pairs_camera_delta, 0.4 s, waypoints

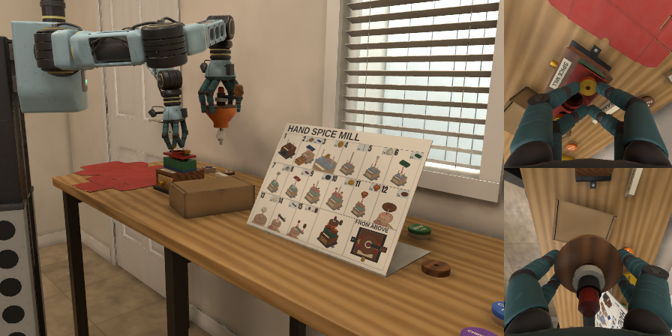R -90 -174 1288, -1 98 21, 75 -14 65, 76, tips 19 -45 131, 19 47 131, -19 47 131, -19 -45 131. L -261 -82 1551, 7 98 19, 26 -20 95, 18, tips 18 17 130, 19 -17 131, -19 -6 127, -19 6 127. Base. Camera 406, 1 -98 -21

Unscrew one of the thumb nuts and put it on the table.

R: position x=+0 y=-1 z=+0 rotation rx=+0.0 ry=+0.0 rz=-0.1 grip=-15 thumb thumb_x=+0 thumb_y=+27 thumb_z=-4 index index_x=+5 index_y=-44 index_z=-9 middle middle_x=+5 middle_y=-43 middle_z=-9 ring ring_x=+5 ring_y=+41 ring_z=-9 | L: position x=+0 y=-6 z=+10 rotation rx=+0.4 ry=-35.0 rz=-8.0 grip=-15 thumb thumb_x=+0 thumb_y=-13 thumb_z=-5 index index_x=+0 index_y=+20 index_z=-8 middle middle_x=+0 middle_y=+6 middle_z=-3 ring ring_x=+0 ring_y=-6 ring_z=-3 | base forward=+0 left=+0 turn_left=+0.0
